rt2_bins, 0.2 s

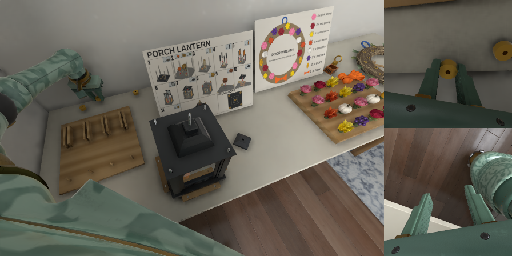R 300 -369 201, 0 0 -100, -99 12 0, 48. L 469 635 32, 15 8 -99, -47 89 0, 23. Base. Head 24 55. Camera 143 29 574, 52 23 -82, 40 -92 0

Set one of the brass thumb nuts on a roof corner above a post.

0 128 128 128 128 128 128 143 128 128 160 128 128 128 228 128 128 128 128 128
